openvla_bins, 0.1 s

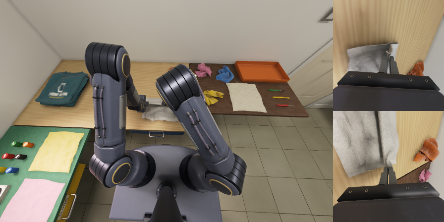R 73 -48 823, 2 -9 100, 4 -100 -9, 3. L -161 -57 828, 3 -9 100, 4 -99 -9, 6. Base. Head 3 60. Camera 1545, 0 -49 -87

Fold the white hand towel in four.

127 133 129 131 129 128 3 127 134 129 131 128 128 17 128 128 128 128 128
